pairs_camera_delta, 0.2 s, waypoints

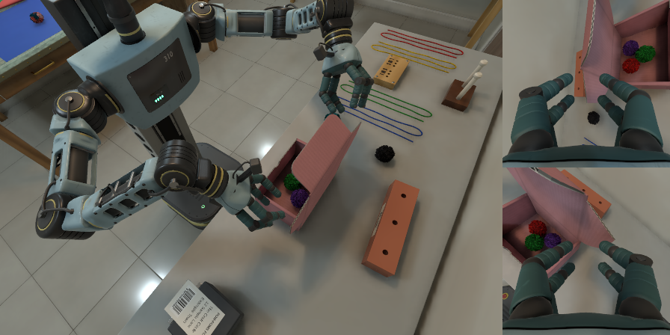R 43 85 530, 76 40 51, 6 73 -68, 35, tips 19 -26 131, 19 26 131, -19 27 132, -19 -26 131. L 226 -148 587, 16 98 7, -61 4 79, 36, tips 19 26 131, 19 -26 131, -19 -26 131, -19 26 131. Base. Camera 688, -7 -51 -86

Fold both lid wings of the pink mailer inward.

R: position x=+9 y=+14 z=-33 rotation rx=-6.1 ry=-11.5 rz=-13.7 grip=+1 thumb thumb_x=+0 thumb_y=-1 thumb_z=+0 index index_x=+0 index_y=+0 index_z=+0 middle middle_x=+0 middle_y=+0 middle_z=+0 ring ring_x=+0 ring_y=-1 ring_z=+0 | L: position x=+27 y=+6 z=+11 rotation rx=+6.7 ry=-11.9 rz=+1.2 grip=+1 thumb thumb_x=+0 thumb_y=+1 thumb_z=+0 index index_x=+0 index_y=+0 index_z=+0 middle middle_x=+0 middle_y=+0 middle_z=+0 ring ring_x=+0 ring_y=+0 ring_z=-1 | base forward=+0 left=+0 turn_left=+0.0
